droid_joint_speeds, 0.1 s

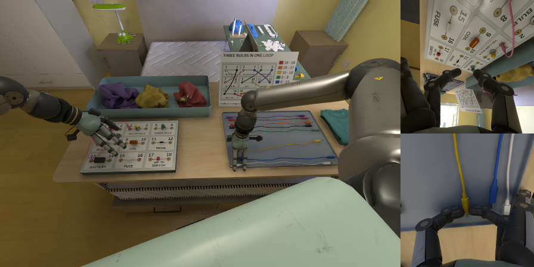R joints 88 55 -120 109 -61 -9 -23, 425 -309 6, -5 1 -100, -96 27 5, 5, tips 0 -14 128, 23 94 136, 0 9 130, -23 94 137. L joints 97 50 -108 94 -52 20 -30, 589 181 176, 9 -49 -87, 98 18 0, 22, tips 0 21 145, 23 -102 129, 0 -19 147, -23 -103 129. Torso joints 770. Base. Head -19 54. Camera 124 -23 687, 55 -19 -81, -32 -95 0

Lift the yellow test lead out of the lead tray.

[0.06, 0.03, 0.03, 0.06, -0.08, 0.02, 0.09, 1.00, 0.000, 0.000, 0.000, 0.000, 0.000, 0.000, 0.000, 0.000, 0.000, 0.000, 0.000, 0.000, 0.00, 0.01, 0.00, 0.01, 0.00, 0.00, 0.00, 0.82, 0.000, 0.000, 0.000, 0.000, 0.000, 0.000, 0.000, 0.000, 0.000, 0.000, 0.000, 0.000, 0.000, 0.000, 0.000, 0.00, 0.00, 0.00]
